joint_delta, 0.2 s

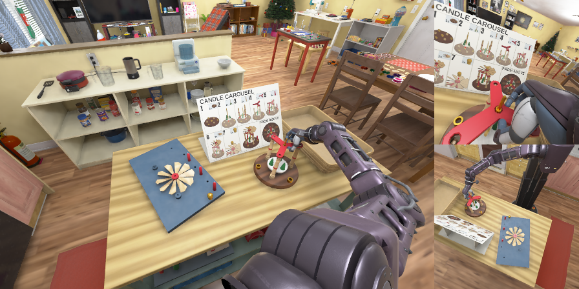R joints -35 56 50 74 77 -51 7, 299 -640 164, 26 23 -94, 70 -72 2, 16, tips 13 16 91, 15 50 92, 5 38 54, -8 36 47, -18 35 43. Torso joints 825. Base. Head -43 44. Camera 109 -61 690, 52 -49 -70, -69 -73 0

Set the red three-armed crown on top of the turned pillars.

R507498491492502506492485t500502499i501494497m500500500r500500500l500500500
